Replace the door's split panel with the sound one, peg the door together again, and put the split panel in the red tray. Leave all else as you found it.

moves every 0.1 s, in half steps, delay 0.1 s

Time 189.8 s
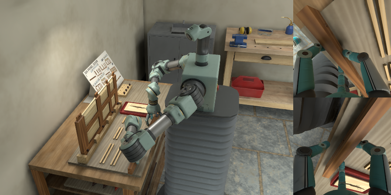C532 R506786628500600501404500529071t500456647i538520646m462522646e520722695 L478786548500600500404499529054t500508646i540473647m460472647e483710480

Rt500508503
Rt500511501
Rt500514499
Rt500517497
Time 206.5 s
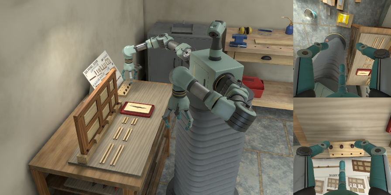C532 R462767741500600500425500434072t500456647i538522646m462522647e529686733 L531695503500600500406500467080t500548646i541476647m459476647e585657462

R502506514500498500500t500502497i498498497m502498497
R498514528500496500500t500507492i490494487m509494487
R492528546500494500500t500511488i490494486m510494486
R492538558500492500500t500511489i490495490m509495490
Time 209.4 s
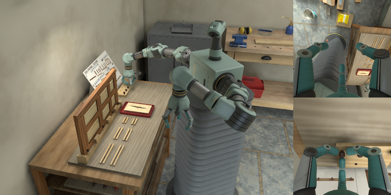C532 R459787754500600500429500430020t500483633i516509633m484509632e518701725 L532694503500600500406500467080t500548646i541476647m459476647e585657462

Rt500504500i496497500m504497500
Rt500504500i495498500m504497500
Rt500504500i495498500m504497500
Rt500500499i499500499m501500499
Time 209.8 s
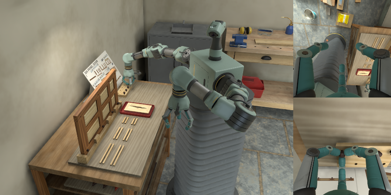C532 R459787754500600500429500430012t500487633i512507633m487507633e518701725 L532694503500600500406500467080t500548646i541476647m459476647e585657462

Rt500502497i496497496m504498496
Rt500505496i493496494m507496494
R503494497t500506496i491495493m509495494
R503484497
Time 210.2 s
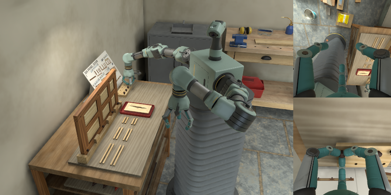C532 R459787754500600500429500430010t500487632i511506632m488507631e518701725 L532694503500600500406500467080t500548646i541476647m459476647e585657462

R503474500i492496495
R503464500m507496496
R503458497
R505450490502500506500
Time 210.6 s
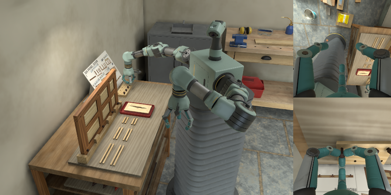C532 R459782754500600500429500430010t500487632i511506632m488506632e520698727 L532694503500600500406500467080t500548646i541476647m459476647e585657462

R507442481503500513500
R508440464507500523500
R510442444508500530500
R508444427509500537500
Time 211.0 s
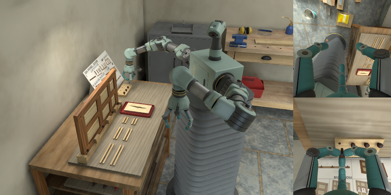C532 R459773750489599504429495430010t500487632i511506632m488506632e529686734 L532694504500600500406500467080t500548646i541476647m459476647e585657462

R509446416508500543500
R508450408511498546500
R507450404509498547500e547440512
R506452403509498547500e543462510
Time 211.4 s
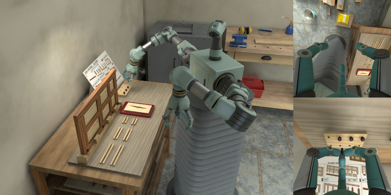C532 R459765736465593511432483429010t500487632i511506632m488506632e540673737 L532694503500600500406500467080t500548646i541476647m459476647e585657462

R504450401509498547500
R504450404511500549500
R503450405511500549500
R501450406512500550500
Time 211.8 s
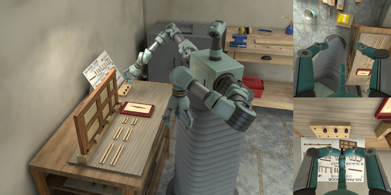C532 R459757720441579517439470427010t500487632i511506632m488506632e545670738 L532694503500600500406500467080t500548646i541476647m459476647e584657462

R501448406512500550500
R498446406512500550500
R498444409510500552500
R495440412512500550500
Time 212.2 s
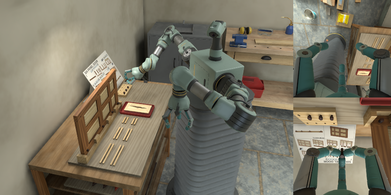C532 R458748705422558522449460424010t500487632i511506632m488506632e541676738 L532694503500600500406500467080t500548646i541476647m459476647e584657462

R493436416511500549500
R489430420511500549500
R487424424511500549500
R485420428512500548500
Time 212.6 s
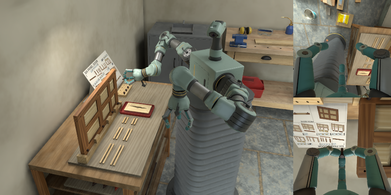C532 R456736691409532525462452421010t500487632i511506632m488506632e532686735 L532694503500600500406500467080t500548646i541476647m459476647e584657462

R482420433514500546500i493495495m508496495
R478426437511500541500
R474434443509500535500
R475448453505500524500
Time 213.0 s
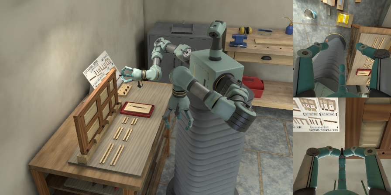C532 R451723680404508526474450418010t500487632i511505632m489506631e522695729 L532694503500600500406500467080t500548646i541476647m459476647e585657462

R480462465504502517500
R487476479 L503498500
R495486488
R499492496501500502500
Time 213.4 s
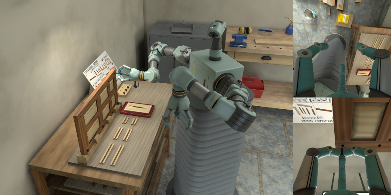C532 R448718675404501527477450417010t500487632i511505632m489506631e518699726 L532695503500600500406500467080t500548646i541476647m459476647e585657462

R502496499
hold
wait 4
R503498503
hold
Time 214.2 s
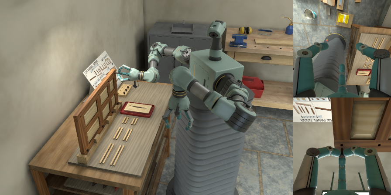C532 R448718675404500527477450417010t500487632i511505632m489506631e518699725 L532695503500600500406500467080t500548646i541476647m459476647e585657462

hold
R503498500
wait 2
R502498499
R500502500500500503500e493500495
R498508501501500504500e492502494
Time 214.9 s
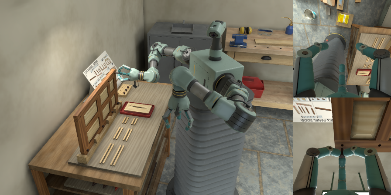C532 R448718675404500527477450417010t500487632i511505632m489506631e518699725 L532695503500600500406500467080t500548646i541476647m459476647e585657462

R498510501
R496508501501500504500m507495495
R491504502
R490500504
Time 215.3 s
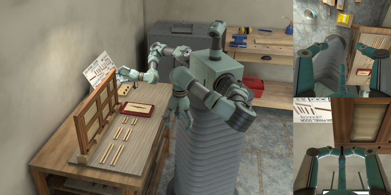C532 R447720675404498527478450416010t500487632i511505632m488506631e517700725 L532695503500600500406500467080t500548646i541476647m459476647e585657462

R488498505
R488496505
R488496505
R488498505
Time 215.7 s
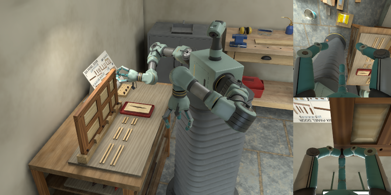C532 R445720676404497527478450416010t500487632i511505632m488506631e517699725 L532695503500600500406500467080t500548646i541476647m459476647e585657462

R488498505
R490498504
R490496504
R491496502
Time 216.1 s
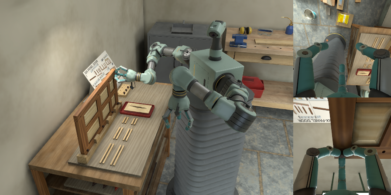C532 R442721677404497527478450416010t500487632i511505632m488506631e517699725 L532695503500600500406500467080t500548646i541476647m459476647e585657462

hold
hold
R503498500
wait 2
Rt500503498i495497497m504497497
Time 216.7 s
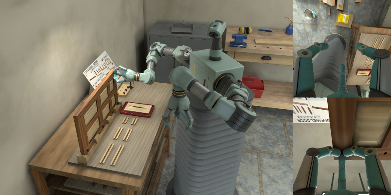C532 R441721677404497527478450416010t500487632i511505632m488506632e517699725 L532695503500600500406500467080t500548646i541476647m459476647e585657462

Rt500501500i499499500m501499500
Rt500499500i501501500m499501500
Rt500498500i502501500m498501500
Rt500496499i503502499m497502499
Rt500493500i506503500m495503500
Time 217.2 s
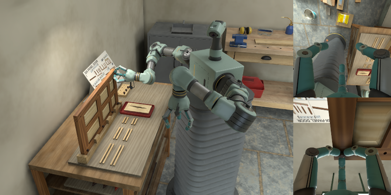C532 R441721677404497527478450416015t500485632i513507632m486507632e517699725 L532695503500600500406500467080t500548646i541476647m459476647e585657462

Rt500493500i506504500m495503500
Rm496503501
hold
Ri501501501
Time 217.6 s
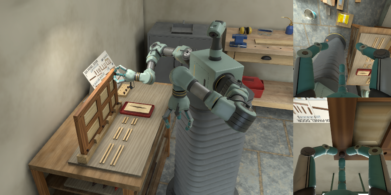C532 R441721677404497527478450416028t500478632i519510632m481511632e517699725 L532695503500600500406500467080t500548646i541476647m459476647e585657462

hold
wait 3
R510498499499500498500
R524500495499500496500i500501500
R535506491
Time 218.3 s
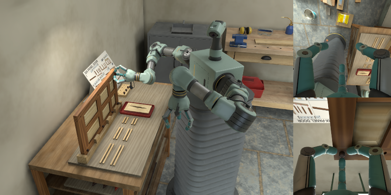C532 R443721677404499527478450416028t500477632i519511633m481511632e517699725 L532695503500600500406500467080t500548646i541476647m459476647e585657462

R530520492499500496500
R520530496
R503528500
R494518502
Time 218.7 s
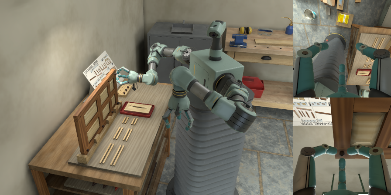C532 R446725676404500527477450417028t500477632i519511633m481511632e517701724 L532695503500600500406500467080t500548646i541476647m459476647e585657462

R487508503
R487502503
hold
R506496500
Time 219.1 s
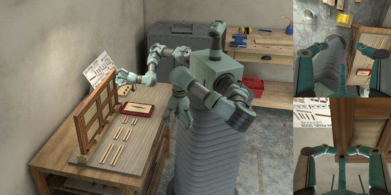C532 R444726676404500527477450417028t500477632i519511633m481511632e517701724 L532695503500600500406500467080t500548646i541476647m459476647e585657462

R523494496
R541492502499500496500
R551490522497498487500
R551498546494500478500
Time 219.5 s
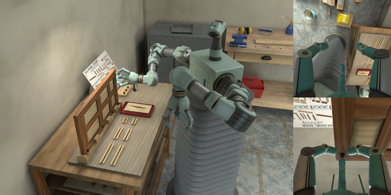C532 R449726677404503526476450417028t500478632i519511633m481511632e519700726 L532695503500600500406500467080t500548646i541476647m459476647e585657462

R543524558491500468500
R531550560490500461500
R524568558489500457500
R518574558489500454500
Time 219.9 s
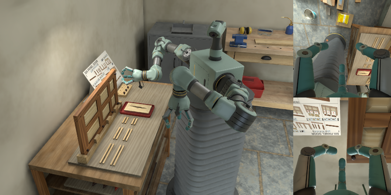C532 R455733687406524526465452420028t500478632i519511633m481511632e528690733 L532694503500600500406500467080t500548646i541476647m459476647e585657462

R517572559488500455500
R514568562488500452500
R511560565489500454500
R508554567486500454500
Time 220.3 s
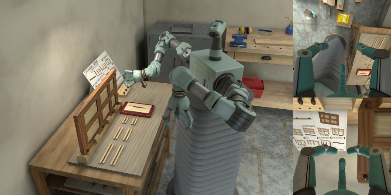C532 R457746697417550523453457423028t500478632i519511633m481511632e536681736 L532695503500600500406500467080t500548646i541476647m459476647e585657462

R505548570486500454500
R502544572486500454500
R499540572488500455500e521482506
R498536574488500455500
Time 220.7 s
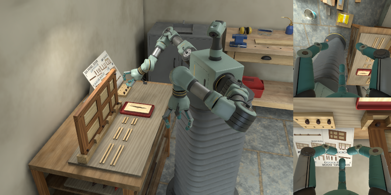C532 R458755709433572519442466426028t500478632i519511633m481511632e541675738 L532694503500600500406500467080t500548646i541476647m459476647e585657462

R498536574488498455500
R496536575488498455500
R496536575488500455500
R495536573488500455500
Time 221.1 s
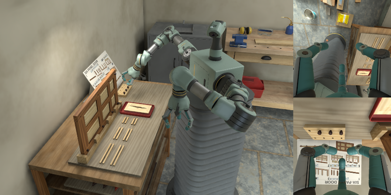C532 R458763722454588513435477428028t500478632i519511633m481511632e541675738 L532694503500600500406500467080t500548646i541476647m459476647e585657462

R496538572486500454500
R495538571486498454500
R497538566488498455500
R496538562489498459500
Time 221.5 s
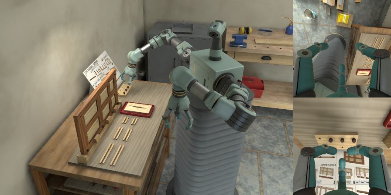C532 R457770735479598506430490429028t500478632i519511633m481511632e533682735 L532694503500600500406500467080t500548646i541476647m459476647e585657462

R498542552490500467500
R498542541492500472500
R499540527496500480500
R499532517497500487500
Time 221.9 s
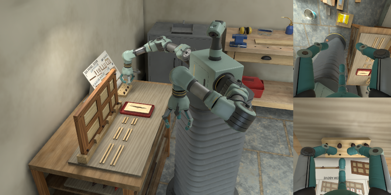C532 R457778742497600500429498429028t500478632i519511633m481511632e523692730 L531694503500600500406500467080t500548646i541476647m459476647e585657462

R501518507499500493500
hold
hold
hold
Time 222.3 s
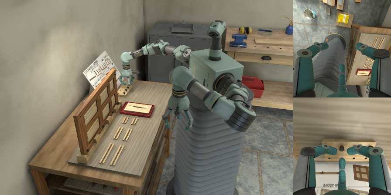C532 R457780743500600500429500429028t500478632i519511633m481511632e521696728 L532694503500600500406500467080t500548646i541476647m459476647e585657462

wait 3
R502496499
hold
hold
R502508499
R502522499
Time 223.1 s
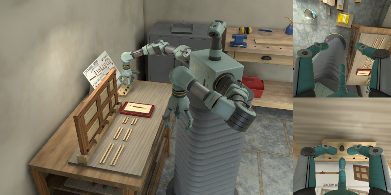C532 R456780743500600500429500429028t500478632i519511633m481511632e520696728 L532694503500600500406500467080t500548646i541476647m459476647e585657462

R502532499
R504532499
R503520500
R504508499
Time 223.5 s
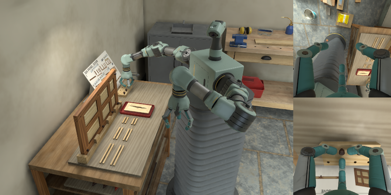C532 R456786744500600500429500429028t500478632i519511633m481511632e519699726 L531694503500600500406500467080t500548646i541476647m459476647e585657462

hold
hold
hold
Rt500504500i497497500m503498500
Rt500505500i496497500m504498500
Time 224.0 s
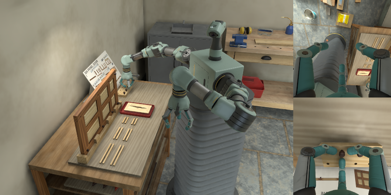C532 R457786743500600500429500429027t500478632i518511633m481511632e519699726 L532694503500600500406500467080t500548646i541476647m459476647e585657462

Ri496497500m504498500
Rt500504500i496498500m504498500
Ri496498500m504498500
Rt500503500i496498500m504497500
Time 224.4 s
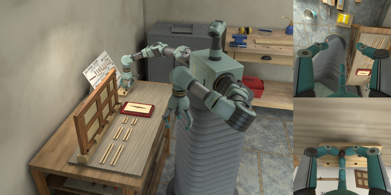C532 R456787743500600500429500429016t500484632i514508633m486508633e519699726 L532694503500600500406500467080t500548646i541476647m459476647e585657462

Rt500504500i496497500m504497500
Ri496497500m504497500
Rt500500499i498499498m502499498
Rt500502497i495497495m505497495
Rt500505496i492495493m508496493
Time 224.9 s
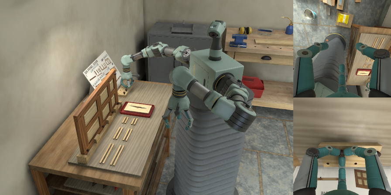C532 R456786743500600500429500429012t500485633i511506633m488506633e519699726 L532694503500600500406500467080t500548646i541476647m459476647e585657462

Ri491496494m508496494
R503494500i492496495
R502484499
R502474499
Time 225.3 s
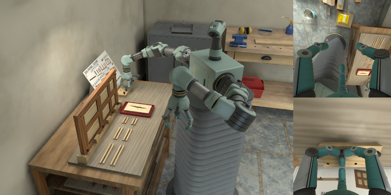C532 R456786744500600500429500429010t500486631i511506632m489506631e519699726 L532694503500600500406500467080t500548646i541476647m459476647e585657462

R502464499
R503460497501500502500
R505450490502500506500
R507444478503500513500
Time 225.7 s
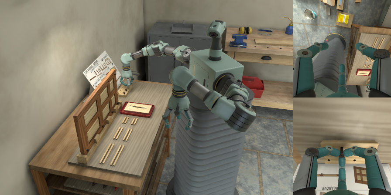C532 R456781743500600500429500429010t500486631i511506632m489506631e521695728 L532694503500600500406500467080t500548646i541476647m459476647e585657462

R512444453505500524500
R514450427509500535500
R514456403510500542500
R514462390511500546500
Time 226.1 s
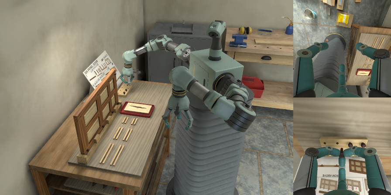C532 R457773736485599505430493429010t500486631i511506632m489506631e531684735 L532694503500600500406500467080t500548646i541476647m459476647e585657462

R513466383511500546500
R513468380509500547500
R510468380509498547500
R509466382511498549500
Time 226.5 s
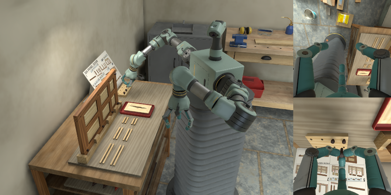C532 R458767717460591512433480428010t500486631i511506632m489506631e536678736 L532694503500600500406500467080t500548646i541476647m459476647e584657462

R504458385511500549500
R500452387511500549500
R494440392509500550500
R486432395510500552500
